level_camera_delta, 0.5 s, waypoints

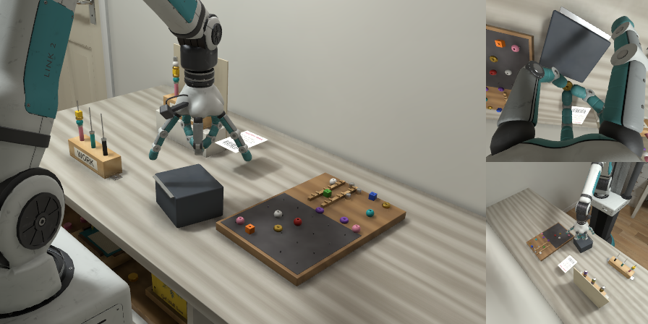R -75 484 990, 0 100 0, -1 0 100, 13, tips 0 -14 132, 94 -31 142, 9 12 132, -9 12 132, -100 -32 140. Base. Camera 622, 2 46 89, 100 -3 0

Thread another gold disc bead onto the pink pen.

R386466578500533501487t500506496i495502503m496495496r503495496l510503505
